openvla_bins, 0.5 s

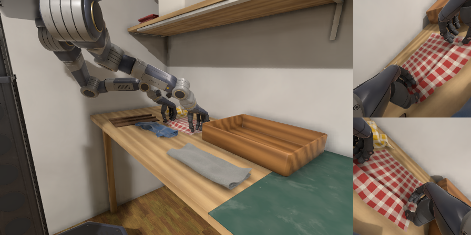R 92 54 911, 2 96 29, 70 -22 68, 25, tips 16 27 124, 21 64 125, 4 70 126, -13 65 122, -27 67 109. L -40 12 1057, 4 96 28, -90 15 -41, 24, tips 16 -27 124, 21 -65 125, 4 -66 125, -13 -65 122, -28 -67 109. Base. Camera 1070, 1 -96 -27

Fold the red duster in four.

127 128 127 127 128 130 124 128 119 127 128 135 128 128 133 128 128 134 128 128 134 128 127 128 127 126 127 131 118 127 136 127 128 122 128 128 122 128 128 121 128 128 122 128 128 128 128
